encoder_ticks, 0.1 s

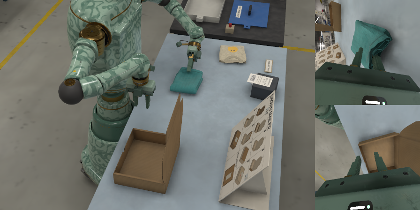R joints 88 83 -83 143 -127 109 -67, 295 -312 224, 1 0 -100, 100 4 1, 39. L joints 22 62 -49 102 130 -55 18, 361 205 46, 5 -82 -57, -3 57 -82, 28. Torso joints 358. Base. Camera 796 -1519 1366, -25 71 -66, 95 33 -1
3045,2992,1106,3676,603,3292,1283,39,2293,2752,1493,3213,3529,1421,2249,28,358,0,0,2048

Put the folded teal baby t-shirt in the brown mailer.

3045,2992,1106,3676,603,3292,1283,39,2296,2756,1493,3219,3529,1421,2256,28,358,0,0,2048
